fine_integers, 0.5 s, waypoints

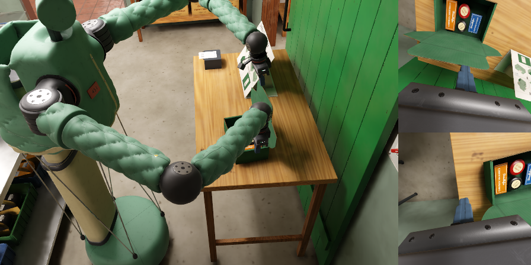R 796 -34 191, -1 0 -100, -29 96 0, 0. L 810 239 341, 17 5 -98, -29 96 0, 0. Base. Camera 749 -1006 1263, -14 70 -70, 99 13 -7
79643,-3392,19095,4609,-31012,14,0,81022,23900,34105,-4311,29376,315,0,0,0,0

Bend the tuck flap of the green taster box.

79582,-3390,19118,4608,-31064,-57,0,78663,23337,32302,-4308,29358,348,0,-4,1,4
